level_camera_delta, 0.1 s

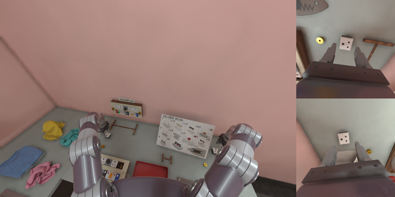R 575 805 362, -1 100 0, -17 0 -98, 58. L -395 839 513, -1 100 1, 23 0 97, 58. Base. Camera 914, 0 64 77, 100 0 0

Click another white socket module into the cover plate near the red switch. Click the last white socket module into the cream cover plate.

R507531505501500498500 L500500500500500500500 B500500500
